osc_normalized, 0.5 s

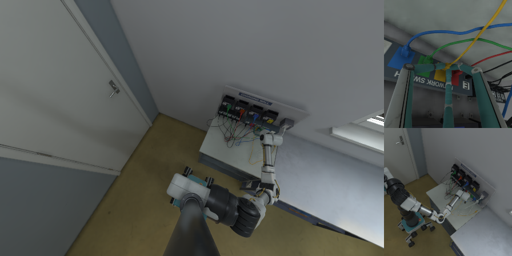R 742 -320 831, 59 28 -76, -18 96 21, 3, tips 0 -13 195, 3 5 200, -3 4 200. Base. Camera 33 17 1940, 38 18 -91, 41 -91 0

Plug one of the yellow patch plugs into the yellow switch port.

[0.050, -0.005, 0.003, 0.000, 0.000, 0.000, -0.01, 0.000, 0.000, 0.000, 0.000, 0.000, 0.000, 0.000, 0.000, 0.000, 0.000, 0.000, 0.000]
